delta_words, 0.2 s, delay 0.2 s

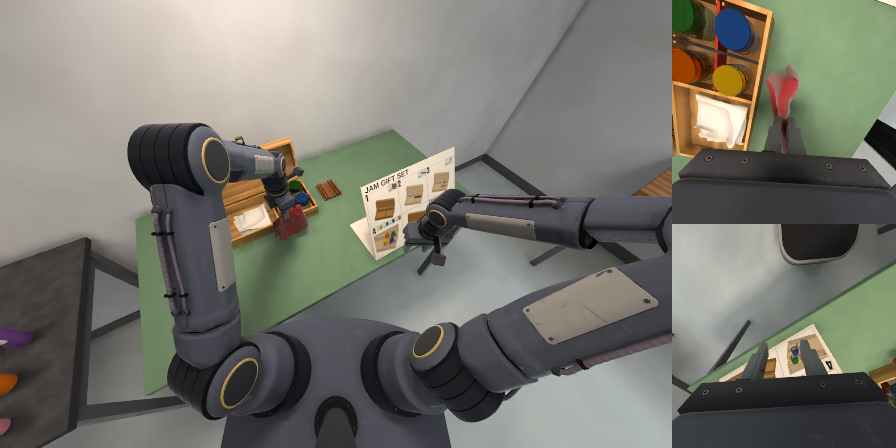R 239 597 327, 0 99 12, -100 0 -1, 45. L -179 628 479, 0 100 0, 63 0 -77, 7. Base. Head 0 55. Camera 788, 0 82 57, 100 0 0

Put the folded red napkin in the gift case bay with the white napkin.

R right 0 L left 11 up 16 away 9 cw 8 close 1 B500500500
